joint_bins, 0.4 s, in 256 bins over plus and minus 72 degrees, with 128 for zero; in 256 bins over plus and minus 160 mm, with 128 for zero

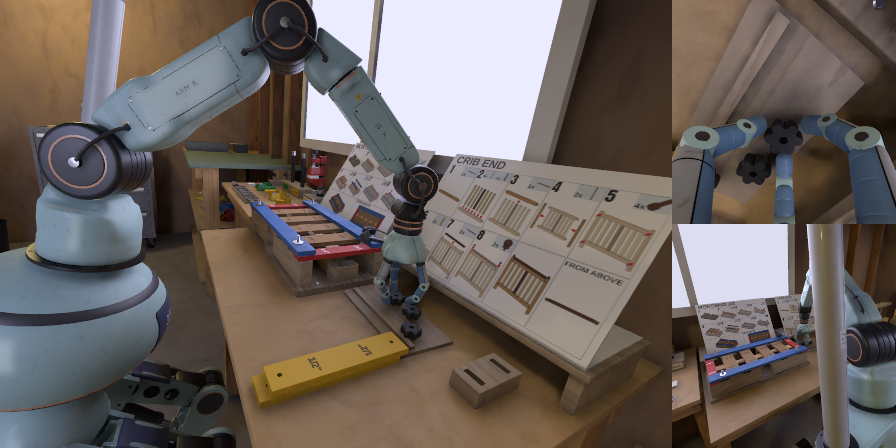R joints 19 36 91 6 43 -27, 493 -179 13, 0 0 -100, 100 7 0, 39, tips 0 -28 147, 24 13 146, -24 14 147. Torso joints 158. Base. Camera 81 -641 340, 45 85 -28, 89 -44 8

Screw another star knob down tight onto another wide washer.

128 128 128 128 128 128 53 128 131 128 125 126 128 132 126 128 128 128 128 128
